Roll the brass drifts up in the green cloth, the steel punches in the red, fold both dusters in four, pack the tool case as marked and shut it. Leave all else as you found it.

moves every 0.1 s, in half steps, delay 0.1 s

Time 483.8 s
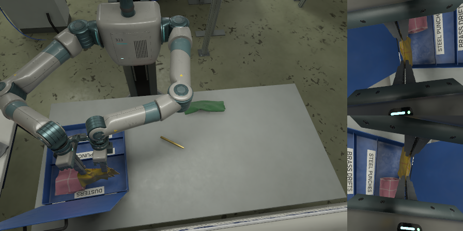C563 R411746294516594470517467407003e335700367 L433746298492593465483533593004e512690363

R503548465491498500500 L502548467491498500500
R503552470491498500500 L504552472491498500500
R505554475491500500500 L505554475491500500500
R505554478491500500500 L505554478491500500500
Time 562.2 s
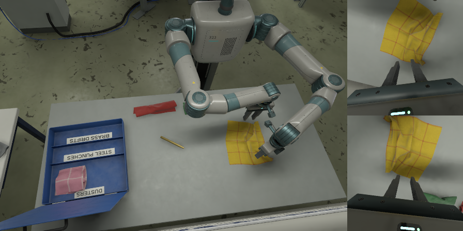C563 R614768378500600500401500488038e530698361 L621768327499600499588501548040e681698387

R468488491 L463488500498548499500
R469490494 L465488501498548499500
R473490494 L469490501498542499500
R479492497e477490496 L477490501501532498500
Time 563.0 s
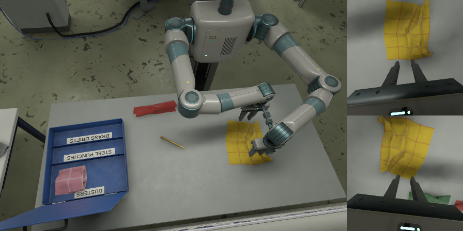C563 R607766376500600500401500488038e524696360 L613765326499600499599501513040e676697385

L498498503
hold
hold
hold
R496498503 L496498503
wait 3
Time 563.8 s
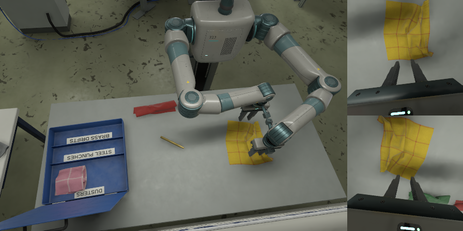C563 R607766376500600500401500488038e524696360 L613765326500600499599500513040e676697385

L496498503
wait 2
R506508501501508498500 L503508504
R516520500501516498493 L508520507
R531538499501530498500 L515538511e512516507
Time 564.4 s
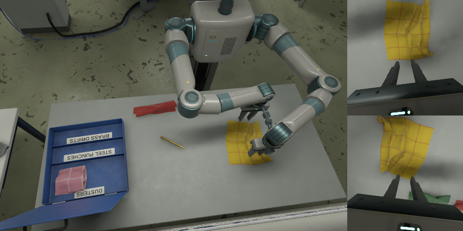C563 R608767376500600501400500491031e525697360 L613766327500600499599500513040e676698385

R540550497500538500494 L520550513e514526508
R549560498500544500500 L525558516500502500500e517528510
R552562497498548499494 L525562516
R552564497498550499500 L527564517
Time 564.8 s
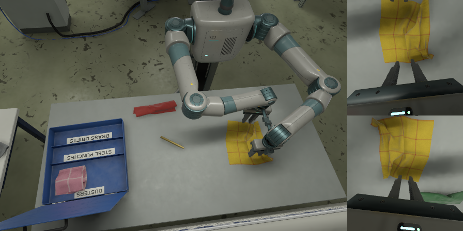C563 R615775375500600501401500512019e531702361 L617775328500600499599500512040e680702387

R550562496498548499497 L525564516501500498500
R541558496498540499500 L519556515
R531554499498530499500 L512548511
R519546499 L508536507500500500500
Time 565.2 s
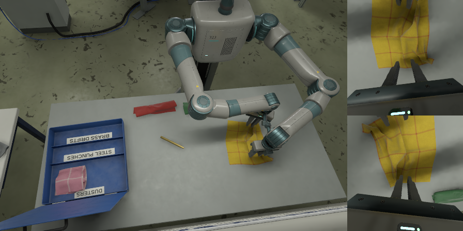C563 R622784374500600500406500534016e538709363 L620784330500600500599500512040e682707388

R508542502 L503530504
R503538499 L501524503
R501536503500502500508 L499522502
R501528503 L498518503
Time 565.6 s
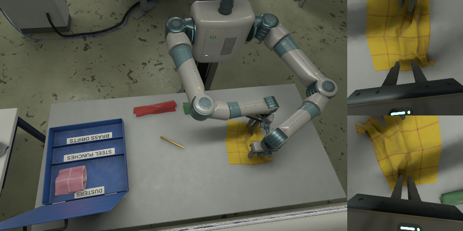C563 R623791374500600500407500537024e539713364 L621789330500600500599500512040e682709389

R502518501500500500511 L498516503
R503510499 L498514503
R503504499500500500505 L499514502
R503502499 L497512501
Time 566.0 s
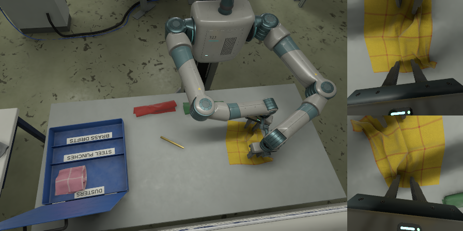C563 R624793374500600500407500538040e540715365 L621791331500600500599500512040e682711389

L497508501
hold
hold
hold
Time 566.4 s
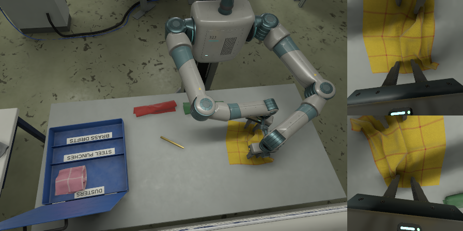C563 R624794374500600500407500538040e541715365 L621793330500600500599500512040e682712389

R502498501499500497495 L498502503
R505500498 L498506503
R505502498 L499510502
R503504499500500500500 L499510502
hold
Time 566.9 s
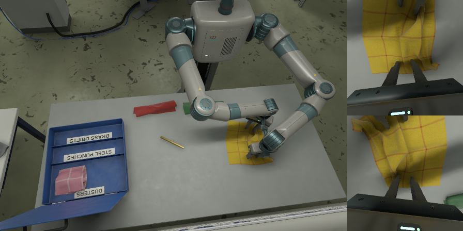C563 R625794373501600500407501538035e541715365 L621794331500600500599500512040e682713389

R499502502
hold
hold
hold
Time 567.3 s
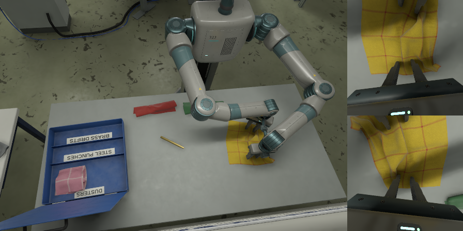C563 R625795373500600500407500538035e541716365 L621795331500600500599500512040e682713389

L497500501
R497502501 L497502501
R497506501 L497506501
R497508501 L498508503
L498510503500500500497
hold
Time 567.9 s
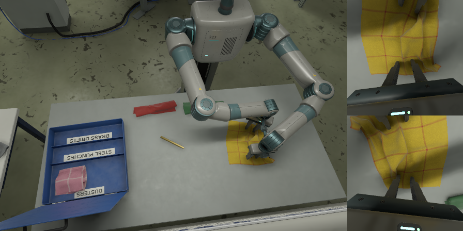C563 R625795373501600500407500538035e541716365 L621795331500600500599500512040e682713389

R499506502500500500496 L499508502500500500497
hold
L499506502
R497504501
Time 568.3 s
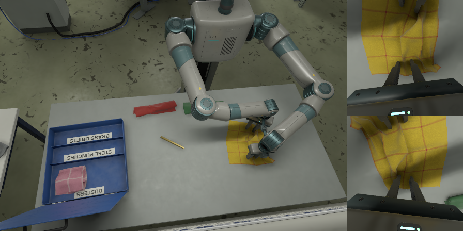C563 R625795373500600500407500538031e542716366 L621795331500600499599500512035e681713389

hold
L499504502
hold
R499502502
hold
hold
R497504501
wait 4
L499506502
hold
hold
hold
L499504502
hold
hold
L499506502
hold
hold
L499504502
hold
hold
L499506502
hold
hold
L499504502
hold
hold
L499506502
hold
hold
L499504502
hold
L499506502
hold
hold
L499504502
hold
hold
L499506502
hold
hold
L499504502
hold
R499504502500500500495 L499506502500500500494
hold
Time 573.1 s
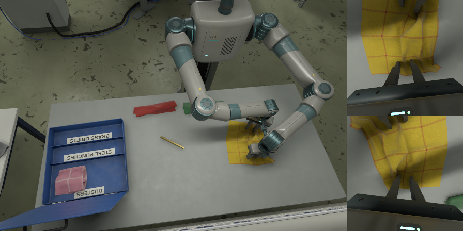C563 R625795373500600500407500538031e541716365 L621795331500600500599500512035e681714389

hold
L499504502
hold
hold
L499506502
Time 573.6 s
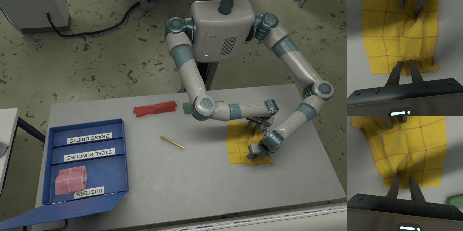C563 R625795373500600500407500538026e542716366 L621795331500600500599500512029e682714389

hold
R496504503500500500495 L499504502500500500495
hold
L499506502
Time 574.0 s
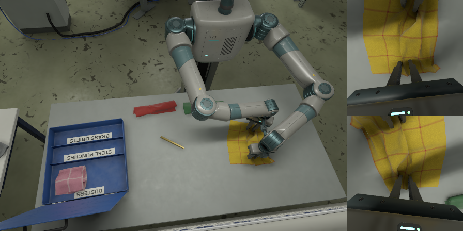C563 R625795373500600500407500538021e542716366 L621795331500600500599500512024e682714389

hold
R497504501500500500496 L499504502500500500494
hold
R497504501500500500495 L499506502500500500495
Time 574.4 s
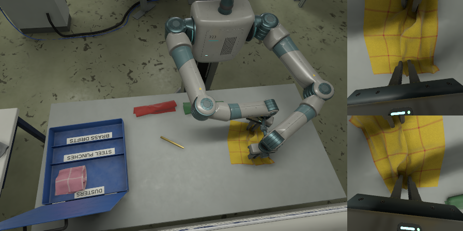C563 R625795373500600500407500538017e542716366 L621795331500600500599500512018e682714389

hold
R497504501500500500494 L499504502500500500493
R497504501500500500494 L499504502500500500493
R497504501500500500495
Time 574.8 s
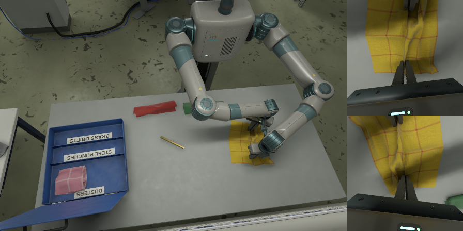C563 R625795373500600500407500538004e542716366 L621795330500600500599500512007e682714389

L499506502
hold
hold
hold
L499504502
hold
hold
L499506502
hold
hold
L499504502
hold
hold
L499506502
hold
L499504502
hold
hold
L499506502
hold
hold
L499504502
hold
hold
hold
L499506502
hold
L499504502
hold
hold
L499506502
hold
hold
L499504502
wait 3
L499506502
hold
L499504502
hold
hold
L499506502
hold
L499504502
hold
hold
L499506502
hold
hold
L499504502
hold
hold
R496500503 L499500502
R496496503500498500500 L499496502501500498500
R496490503500496500500 L499490502
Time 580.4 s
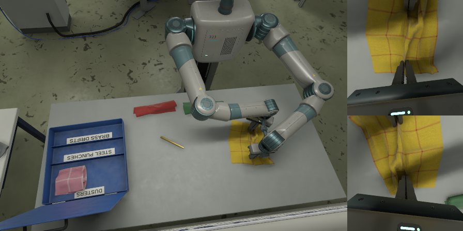C563 R625795373500600500407500538002e541716366 L621795330500600500599500512007e682714389

R496484503 L498484503
R495478504500496500500 L498478503
R495474504500494500500 L498474503
R493470505500488500500 L498468503
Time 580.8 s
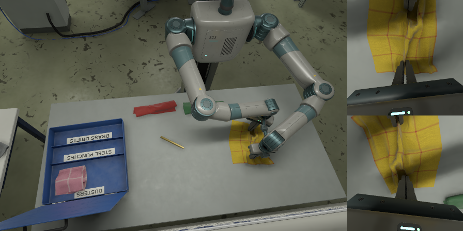C563 R625793373500600500407500536002e541714365 L621793331500600500599500512006e682712389

R491464504500482500500 L499462502500500500495
R488458505500478500500 L499456502
R486452508500474500500 L501452503
R485452510500472500500 L501452503
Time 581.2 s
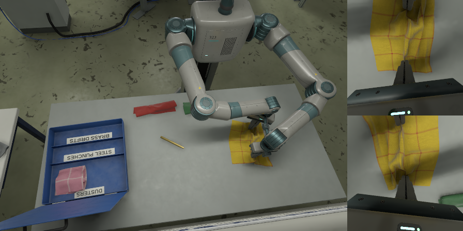C563 R624788374500600500404500528002e540711364 L621788331500600500599500512002e682709389

R485452510500472500500 L501452503
R486450508500472500500 L502452501
R487450507500474500500 L502450501
R487448507500478500500e491468495 L501448503
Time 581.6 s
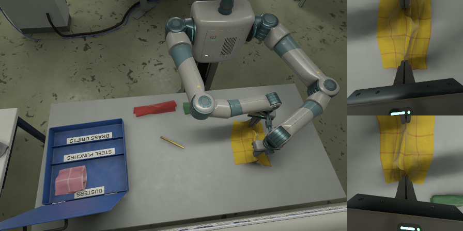C563 R622780375500600500401500513002e538707363 L622781331500600500599500512002e683706389

R487448507500480500500e491464495 L503448504
R488446505500482500500 L503446504
R487448507500482500500 L503446504
R488448505500484500500 L503446502
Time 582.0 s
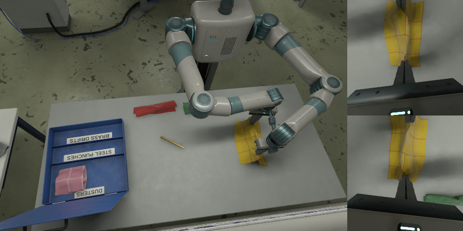C563 R621773376500600500400500503002e537701363 L622773331500600500599500512002e684702389

R488448505500484500500 L503446502e497468496
R487448507500484500500 L503446502
R488448505500484500500 L503448504
R490454506500486500500 L503454504
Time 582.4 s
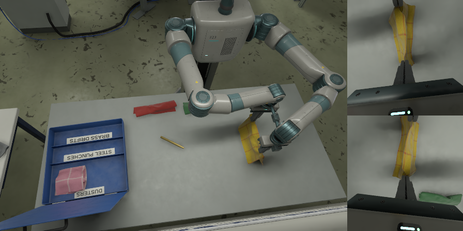C563 R619765376500600500400500494002e535696362 L623765331500600500599500512002e685697390

R493464505500488500500 L501464503
R494476503
L500486500
L499494502
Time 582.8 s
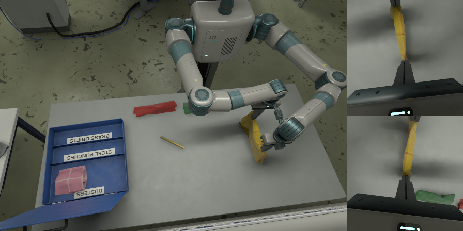C563 R618760377500600500401500488002e535694362 L624760331500600500599500512002e685695390

hold
hold
hold
hold
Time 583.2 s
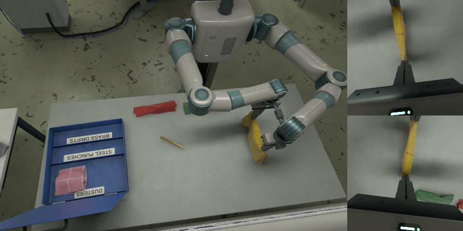C563 R618760377500600500401500488002e535694362 L624760331500600500599500512002e685695390

hold
hold
hold
hold
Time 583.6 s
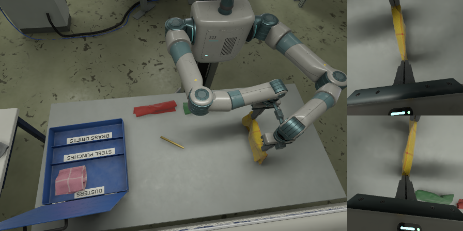C563 R618760377500600500401500488002e535694362 L624760331500600500599500512002e685695390

hold
hold
hold
hold
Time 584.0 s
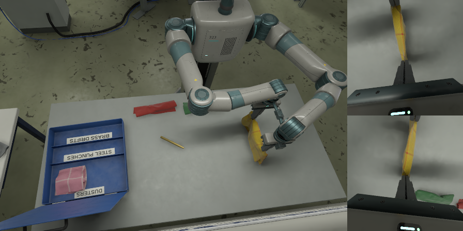C563 R618760377500600500401500488002e535694362 L624760331500600500599500512002e685695390

hold
hold
hold
hold
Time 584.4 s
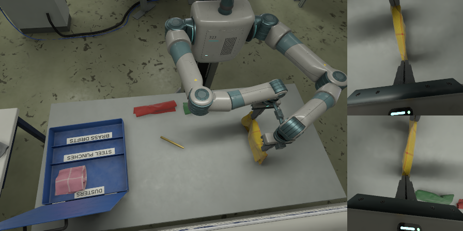C563 R618760377500600500401500488002e535694362 L624760331500600500599500512002e685695390

hold
hold
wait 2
R490500501501500498500 L488500500499498497500
R481504501 L478504499
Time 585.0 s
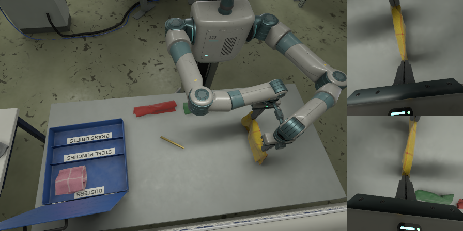C563 R618760377500600500401500488002e534694362 L624760331500600500599500512002e685695390

R466510499500500496500 L465508497500498496500
R455514498501500494500 L455512495501500494500
R448518499500500491500 L450516495500500491500
R448522499501500489500 L448520494500500488500
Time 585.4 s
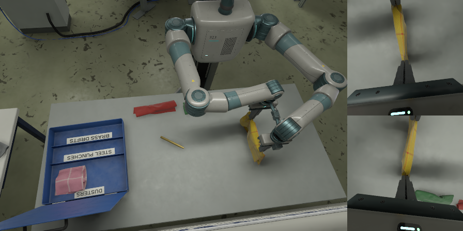C563 R614761376502600500401502488002e527696360 L619761330502600501599498513002e679695386

R451526498502500488500 L450524495500500488500
R453528499502498488500 L452526496500500488500
R454528497502498488500 L455530495501500487500
R454528497502500488500e420532496 L454530497501500487500
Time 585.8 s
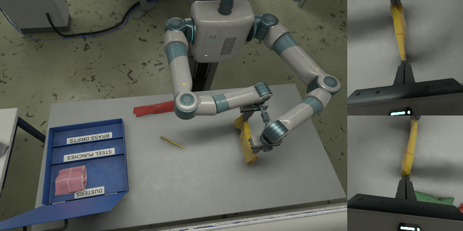C563 R606765375509600501401509488002e516701359 L612765329508600501599492512002e671697382

R454530497502500488500e425530499 L454530497501500487500
R454530497502500488500 L456530496501500487500
R457532499502500488500 L458530497501500487500
R460532498502500488500 L458530497501500487500
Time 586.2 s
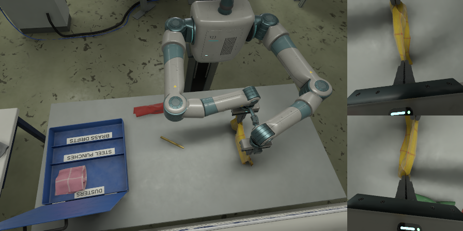C563 R600770375515599502402515488002e505705359 L605770328515599502598485512002e661699379

R460532498502500488500 L459532495500500488500
R460532498501500487500 L459532495500500488500
R460532498501500487500 L461532496500500488500e429514483
R460532498501500487500 L461532496500500488500e427514482
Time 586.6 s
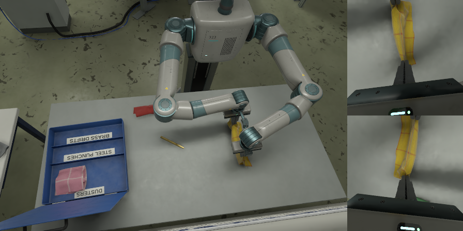C563 R594775374522598503403522488002e494711361 L599775328521598503597478512002e652701376

R460532498501500489500 L460532498501500487500
R460534498501500489500 L461532496500500488500
R464528498501500489500 L463526496501500489500
R467524498501500489500 L468524496500500491500
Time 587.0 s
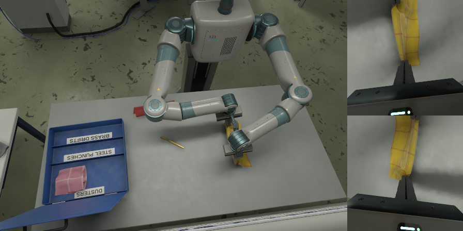C563 R587780373528596503405528488002e484716363 L593781327528596503595472512002e641703374

R470524500500500491500 L470522500500500491500
R472522501502500492500 L473522499500500491500
R472522501502500492500 L473522499500500491500
R473522499502500492500 L473522499500502491500
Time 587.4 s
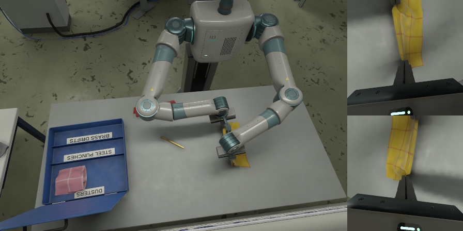C563 R583784373532595504406532489002e476720366 L588784326532595504594467512002e633706373

R471522498500500491500 L473522499500502491500
R473522499500500491500 L473520499498500492500
R472522501500500491500 L473520499499500493500
R473520499502500492500 L473520499500500491500
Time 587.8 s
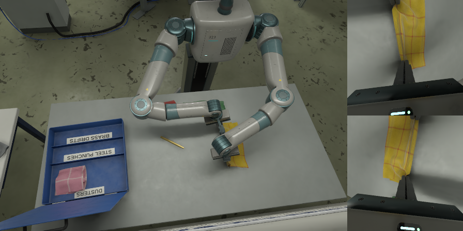C563 R578788372536593504408537489002e468723370 L584788326536593504592463512002e625708374

R473520499502500492500 L473522499500500491500
R473520499502500492500 L474522497500500491500
R478518499 L478518499499500493500
R483514502500500496500 L482512499
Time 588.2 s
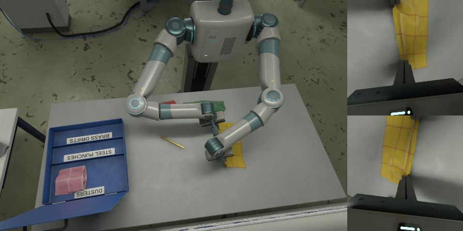C563 R574791371540591505409541489002e462726374 L580791325541591505590459512002e616711375

R490508501
L497502501
hold
hold
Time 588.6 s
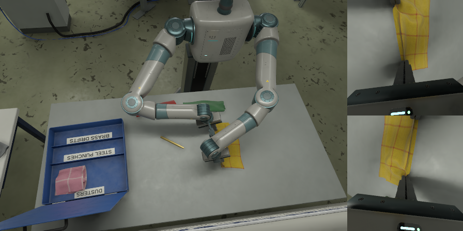C563 R572793371542591505410542489002e460727375 L578793325542591505590458512002e613712375

hold
hold
R507490504 L505490503
R511480504500500504500e518480485 L511480504498500503500
R519466506499500506500 L519466504498500508500
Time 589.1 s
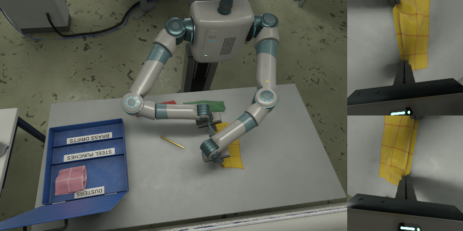C563 R572793371542591505410542489002e460726374 L578792325542591505590458512002e614711375

R524456506499500511500 L527456506499500511500
R528450507498498512500 L528450507498500512500e564464492
R530448508498498512500 L531446506498500512500
R530448508499500513500 L531446506499500513500
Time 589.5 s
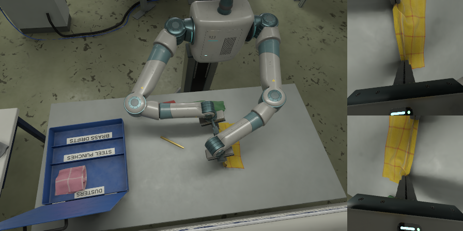C563 R576787372537593505408537489002e467721370 L581787325537593504592463512002e624706373

R535446508499500513500 L535446508499500513500
R539448508498500515500 L541446509498500515500
R546450507497500517500 L548448508498500515500
R551452510497500517500 L552450509497500517500
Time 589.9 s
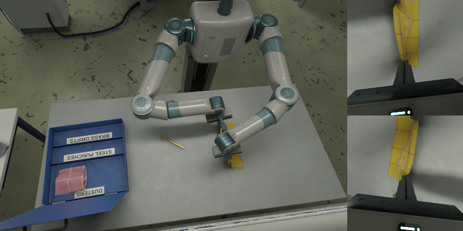C563 R581779372530595504406531489002e478714364 L586779326530595503594469512002e636701373

R554452510497500517500 L554452510497500517500
R556452511497500517500 L556452511497500517500
R554452510497500517500 L554452510497500517500
R554452510497500517500 L556452511498500515500
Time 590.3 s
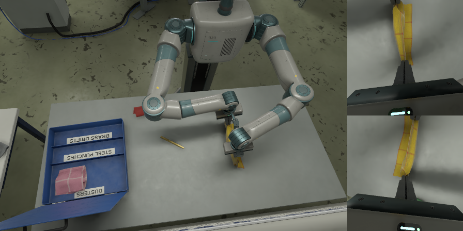C563 R589772373522598503403522488002e492707360 L594772327522598502597478512002e650698376

R554454510498500515500 L554452510498500515500
R557456509498500515500e595450494 L556456511498500515500e576482524
R558460512498500515500 L557458509498500515500e575484526
R559466510497500514500 L559464510498500515500e576490529
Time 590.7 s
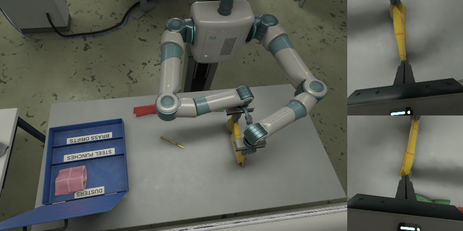C563 R597765374514599502402514488002e506700359 L602765328514599501598486512002e663695379

R559474513498500512500 L560472511499500513500e569498527
R560476511498500512500 L560476511498500512500e568498531
R561476509499500511500 L561478509499500511500e567494533
R560480511499500511500 L560482511499500511500e564498533
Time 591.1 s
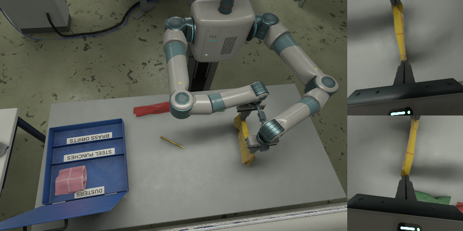C563 R606761375506600501401507488002e520695359 L612761329507600500599493512002e674694384

R560480511497500510500 L561480509499500511500
R556482511498500508500 L556482511500500509500
R550488509 L550486509499500506500
R543492508e550490512 L543490508
